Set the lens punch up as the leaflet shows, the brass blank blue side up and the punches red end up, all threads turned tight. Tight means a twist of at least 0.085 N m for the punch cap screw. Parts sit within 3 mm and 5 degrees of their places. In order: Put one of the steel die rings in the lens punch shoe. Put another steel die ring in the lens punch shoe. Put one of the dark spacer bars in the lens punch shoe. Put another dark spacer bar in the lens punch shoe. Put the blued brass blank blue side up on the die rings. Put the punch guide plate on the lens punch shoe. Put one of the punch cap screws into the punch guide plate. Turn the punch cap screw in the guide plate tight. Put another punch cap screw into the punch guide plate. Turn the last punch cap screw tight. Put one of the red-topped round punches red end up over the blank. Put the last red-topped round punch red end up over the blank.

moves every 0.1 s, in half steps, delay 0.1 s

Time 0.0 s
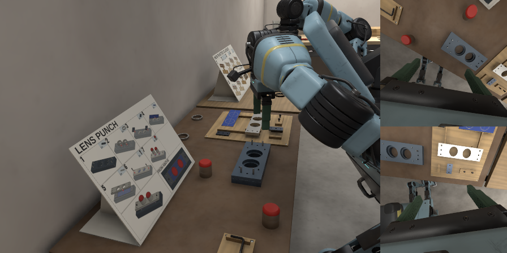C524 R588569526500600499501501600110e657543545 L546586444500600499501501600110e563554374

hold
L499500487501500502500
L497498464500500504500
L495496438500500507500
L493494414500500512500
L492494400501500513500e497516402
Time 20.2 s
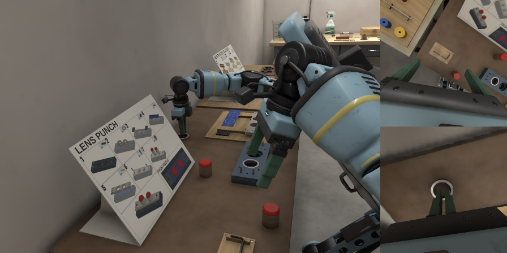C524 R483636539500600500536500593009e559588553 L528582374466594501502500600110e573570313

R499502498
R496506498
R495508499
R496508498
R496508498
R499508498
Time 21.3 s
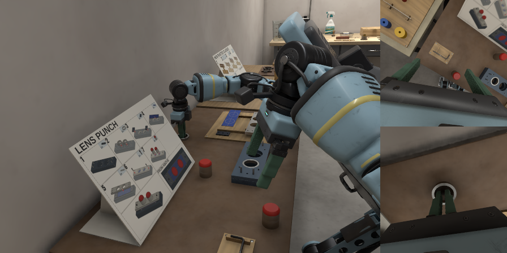C524 R482640539500600500536500593009e558590552 L528582374466594501502500600110e573570313

hold
hold
R500500500
hold
R500500500500500500516
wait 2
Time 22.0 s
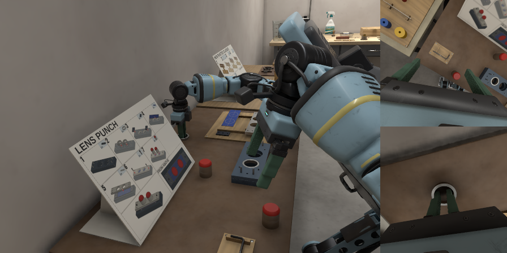C524 R482640539500600500536500593022e558590552 L528582374466594501502500600110e573570313

hold
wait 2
R500478500
R500454500e500474493
R504428495e502464492
R514420489e504460495
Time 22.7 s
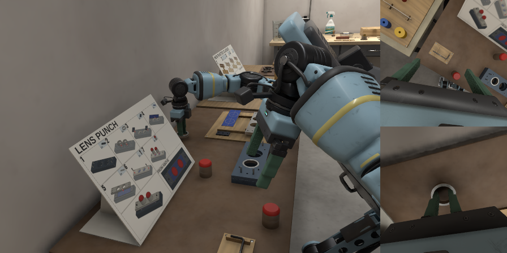C524 R482636538500600500536500593023e558588551 L528582374466594501502500600110e573570313

R537438469499500498500e520470514
R563470449500500496500e530488531
R574488440497500495500e536496537
R579496437e531496533
R580500436497502495500e531496528
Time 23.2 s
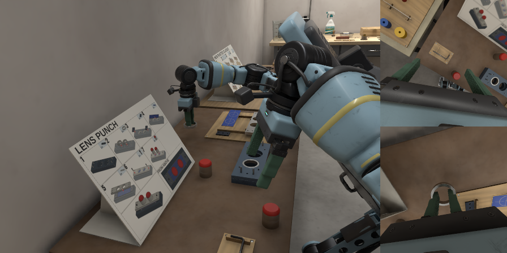C524 R494622529502600499536500593023e564582556 L528582374466594501502500600110e573570313

R579500434
R579502434497500495500
R579500434497500495500
R579500434497500495500
R579500434497500495500e505492501
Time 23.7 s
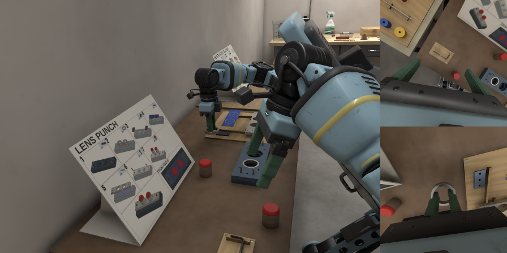C524 R516622511505600498536500593023e571581562 L528582374466594501502500600110e573570313

R579500434497500495500e504488500
R579500434497500495500e500488496
R579500434497500495500e494488490
R579502434497500495500e492484486
R573512438497500495500
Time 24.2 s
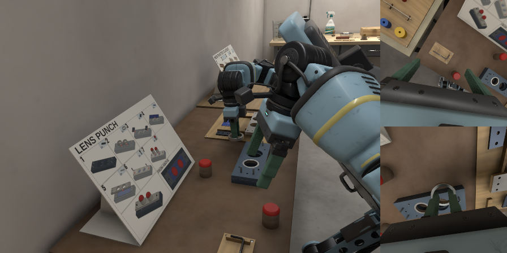C524 R538622494509600497536500593023e572578562 L528582374466594501502500600110e573570313

R564524448497500495500
R541534466
R517536485
R504524495
hold
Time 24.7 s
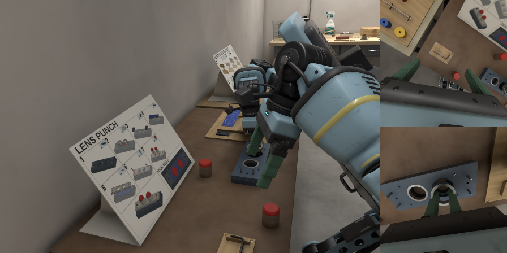C524 R551629483511599496536500593023e568578559 L528582374466594501502500600110e573570313

hold
hold
R500500500
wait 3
R500504500
R498508501
R498508501
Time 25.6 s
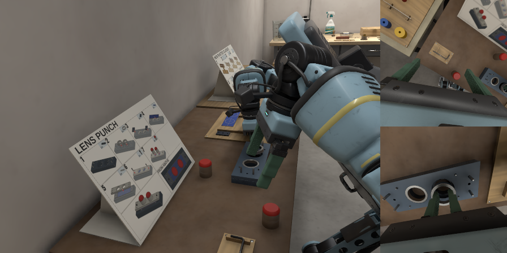C524 R552631483512599496536500593023e568579559 L528582374466594501502500600110e573570313

R498508501
R500508500
R500506500
R496504500
R492502502501500502500
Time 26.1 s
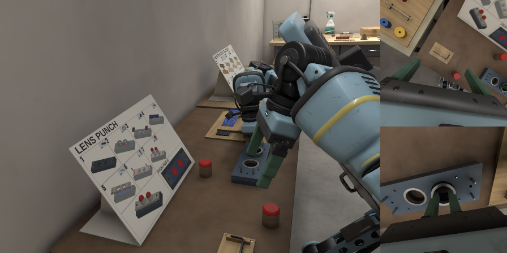C524 R551633483512599496536500593023e568580559 L528582374466594501502500600110e573570313

R497502502504500507500
R498502501505500513500
R500504500504500514500
R500506500504500514500
R500506500
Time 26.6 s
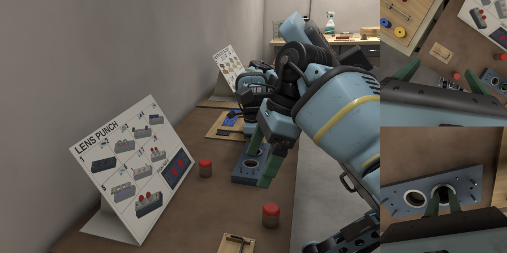C524 R551634483504600498536500593023e568579559 L528582374466594501502500600110e573570313

R500506500502500503500
R500508500
R502508499
hold
R500502500
